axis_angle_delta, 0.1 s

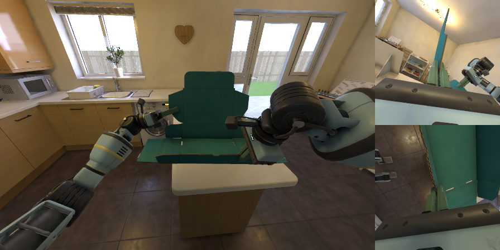R 427 -102 279, 34 17 -92, 92 16 37, 2. L 596 151 349, 27 -91 31, -94 -17 30, 2. Base. Head 10 29. Camera 111 15 553, 86 15 -49, 17 -99 0

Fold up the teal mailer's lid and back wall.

right position: -0.2 0.1 0.4; rotation: -0.52 -0.75 0.42 0.6; gripper: 0.0
left position: -0.2 -0.1 0.7; rotation: -0.77 -0.63 -0.06 0.4; gripper: 0.0
base: 0.0 0.0 0.0
